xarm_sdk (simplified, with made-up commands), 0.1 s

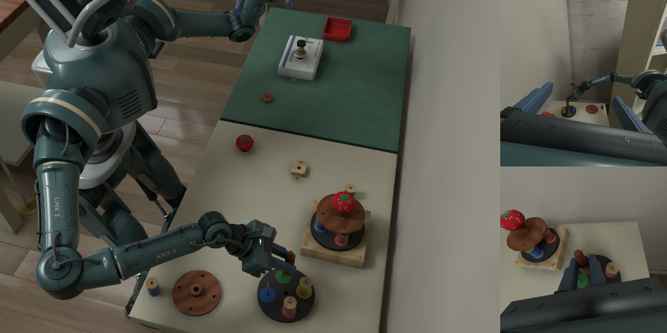R 584 -281 977, 74 21 -64, 27 -96 0, 21. L 403 157 1335, 10 -99 -7, -97 -8 -23, 110. Base. Camera 649 -834 1947, -18 63 -76, 96 27 0
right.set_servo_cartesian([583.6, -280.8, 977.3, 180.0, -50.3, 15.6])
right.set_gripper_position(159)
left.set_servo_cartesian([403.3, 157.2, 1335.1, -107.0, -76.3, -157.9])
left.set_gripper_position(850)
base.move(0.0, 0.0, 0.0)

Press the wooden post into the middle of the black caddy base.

right.set_servo_cartesian([584.9, -294.6, 945.6, 180.1, -50.3, 14.8])
right.set_gripper_position(0)
left.set_servo_cartesian([403.6, 157.3, 1335.0, -107.0, -76.3, -157.8])
base.move(-0.2, 0.0, 0.0)
